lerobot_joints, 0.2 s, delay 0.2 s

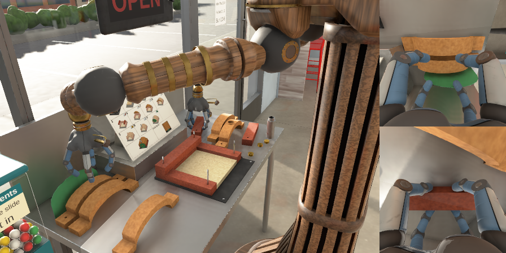R joints 60 66 -106 90 65 -75 -29, 661 -368 29, 0 0 -100, 42 91 0, 75, tips 0 -47 179, 46 -2 177, -1 47 178, -47 2 178. L joints 57 86 -110 91 85 -70 -10, 701 402 159, 0 0 -100, -70 71 0, 92, tips 0 56 179, 56 0 179, 0 -56 179, -56 0 179. Torso joints 452. Base. Camera -125 1025 787, 47 -77 -43, -86 -50 -4
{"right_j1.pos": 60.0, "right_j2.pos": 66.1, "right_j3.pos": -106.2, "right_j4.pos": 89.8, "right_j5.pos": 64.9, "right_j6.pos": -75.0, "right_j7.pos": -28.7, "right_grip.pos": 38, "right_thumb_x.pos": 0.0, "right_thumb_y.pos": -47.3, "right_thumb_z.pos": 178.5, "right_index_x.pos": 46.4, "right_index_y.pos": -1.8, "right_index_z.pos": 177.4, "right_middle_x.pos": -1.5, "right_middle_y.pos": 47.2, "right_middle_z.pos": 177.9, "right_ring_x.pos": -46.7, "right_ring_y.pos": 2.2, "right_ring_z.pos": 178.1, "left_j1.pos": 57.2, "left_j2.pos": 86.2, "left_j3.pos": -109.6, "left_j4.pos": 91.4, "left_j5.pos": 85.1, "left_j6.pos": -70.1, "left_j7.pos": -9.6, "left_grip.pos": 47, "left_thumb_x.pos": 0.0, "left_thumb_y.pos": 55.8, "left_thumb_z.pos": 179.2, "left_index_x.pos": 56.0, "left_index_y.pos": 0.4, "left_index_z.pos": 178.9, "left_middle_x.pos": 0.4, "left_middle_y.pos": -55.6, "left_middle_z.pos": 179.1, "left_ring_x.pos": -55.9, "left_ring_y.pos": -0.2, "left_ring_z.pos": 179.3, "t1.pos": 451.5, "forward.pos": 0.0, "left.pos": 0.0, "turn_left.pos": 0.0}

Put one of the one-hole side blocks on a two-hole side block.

{"right_j1.pos": 62.2, "right_j2.pos": 69.6, "right_j3.pos": -105.6, "right_j4.pos": 96.9, "right_j5.pos": 67.1, "right_j6.pos": -77.9, "right_j7.pos": -28.2, "right_grip.pos": 30, "right_thumb_x.pos": 0.0, "right_thumb_y.pos": -32.3, "right_thumb_z.pos": 173.3, "right_index_x.pos": 28.0, "right_index_y.pos": 1.4, "right_index_z.pos": 171.3, "right_middle_x.pos": 1.7, "right_middle_y.pos": 27.0, "right_middle_z.pos": 171.5, "right_ring_x.pos": -24.1, "right_ring_y.pos": -2.9, "right_ring_z.pos": 170.0, "left_j1.pos": 57.4, "left_j2.pos": 86.2, "left_j3.pos": -109.7, "left_j4.pos": 91.6, "left_j5.pos": 85.0, "left_j6.pos": -70.0, "left_j7.pos": -9.4, "left_grip.pos": 47, "left_thumb_x.pos": 0.0, "left_thumb_y.pos": 55.8, "left_thumb_z.pos": 179.3, "left_index_x.pos": 56.7, "left_index_y.pos": 0.6, "left_index_z.pos": 178.4, "left_middle_x.pos": 0.4, "left_middle_y.pos": -55.4, "left_middle_z.pos": 179.0, "left_ring_x.pos": -55.8, "left_ring_y.pos": -0.2, "left_ring_z.pos": 179.3, "t1.pos": 452.1, "forward.pos": 0.0, "left.pos": 0.0, "turn_left.pos": 0.0}
